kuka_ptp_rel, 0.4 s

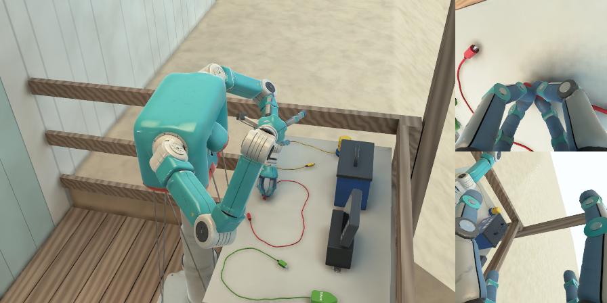R joints 55 58 12 101 127 -86 50, 384 -255 641, 13 97 -23, 92 -3 39, 126, tips 0 -73 123, 72 0 123, 0 72 123, -72 0 123. L joints 40 48 -79 113 -116 45 -165, 287 101 26, -7 -52 -85, -60 71 -38, 3, tips 0 10 122, 2 0 117, 0 -6 118, -15 0 123. Torso joints 594. Base. Camera 524 -1410 1395, -20 78 -60, 98 22 -4

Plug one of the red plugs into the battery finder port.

L: PTP_REL {A1 1.25, A2 1.41, A3 0.96, A4 3.04, A5 0.65, A6 1.62, A7 1.79}
L: GRIP(0.0)
